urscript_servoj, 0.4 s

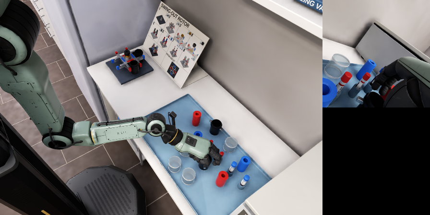R joints 31 -9 105 -32 -45 38, 475 -317 68, 19 -31 -93, 51 -78 36, 63, tips 19 15 149, 31 97 150, 9 97 150, -13 49 79. Torso joints 684. Base. Camera 91 -565 949, 36 51 -79, 81 -59 -2
servoj([0.5347, -0.1588, 1.8313, -0.5636, -0.7904, 0.6710])
rq_move(115)
set_thumb([0.019, 0.015, 0.149])
set_index([0.031, 0.097, 0.150])
set_middle([0.009, 0.097, 0.150])
set_ring([-0.013, 0.049, 0.079])
set_torso([0.684])
set_base([0.000, 0.000, 0.0000])

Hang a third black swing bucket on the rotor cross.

rq_move(148)
set_thumb([0.020, 0.021, 0.149])
set_index([0.031, 0.089, 0.150])
set_middle([0.009, 0.089, 0.150])
